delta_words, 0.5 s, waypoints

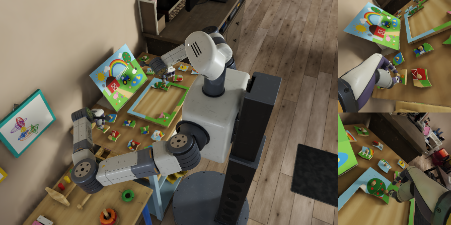R -69 1045 1210, 2 100 4, 38 -5 92, 8, tips 15 30 124, 16 63 125, 7 44 67, -10 40 59, -22 40 53. L -392 1049 880, 0 100 4, -8 4 -100, 0, tips 15 -36 124, 16 -58 125, 7 -44 69, -10 -40 61, -21 -40 55. Base. Camera 1108, -4 74 67, 100 5 0

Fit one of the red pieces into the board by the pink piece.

R right 55 up 5 away 60 ccw 29 open 1t500500500i499501500m500499506r500500506l501498505 L right 130 up 20 away 50 tipaway 0 open 1t501490497i501510496m500500496r500499496l500500498 B500500500
